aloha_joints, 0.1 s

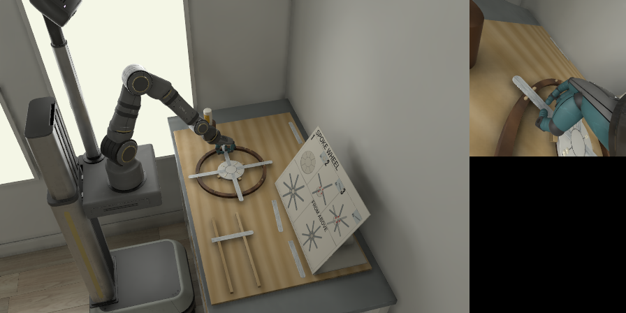R joints -38 21 -26 129 -5 -4 20, 466 86 22, 0 0 -100, 100 2 0, 6, tips 15 25 91, 15 49 92, 6 38 53. Torso joints 521. Base. Camera 199 -1287 1330, 16 71 -69, 97 -23 -2
[-0.662, 0.373, -0.456, 2.255, -0.084, -0.077, 0.352, 0.07, 0.015, 0.025, 0.091, 0.015, 0.049, 0.092, 0.006, 0.038, 0.053, 0.521, 0.000, 0.000, 0.000]

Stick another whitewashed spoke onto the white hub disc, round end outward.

[-0.661, 0.377, -0.454, 2.254, -0.083, -0.080, 0.353, 0.10, 0.015, 0.023, 0.091, 0.015, 0.052, 0.092, 0.006, 0.037, 0.053, 0.521, 0.000, 0.000, 0.000]
